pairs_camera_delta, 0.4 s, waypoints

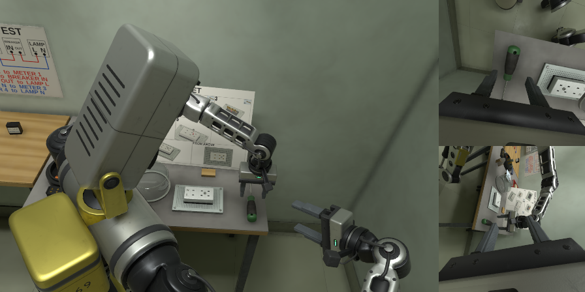R 187 167 778, -67 -22 71, -18 -88 -45, 60. L 109 154 1082, -8 73 68, -100 -9 -2, 60. Base. Camera 925, 8 -73 -68

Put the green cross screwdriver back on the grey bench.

R: position x=+0 y=+0 z=+0 | L: position x=-32 y=-40 z=-80 rotation rx=-0.1 ry=-0.2 rz=+0.1 | base forward=+0 left=+0 turn_left=+0.0
